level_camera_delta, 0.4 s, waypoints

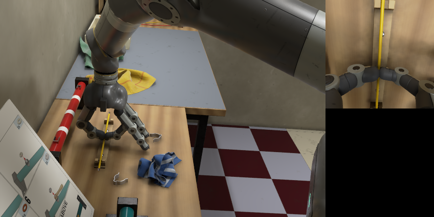R -112 567 833, 0 100 0, 100 0 4, 0, tips 0 -12 157, 30 111 168, 0 8 160, -30 111 168. Base. Camera 586, 4 48 87, 100 -9 0

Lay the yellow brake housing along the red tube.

R505458500t500502499i500492505m500496498r500494503 B500500500
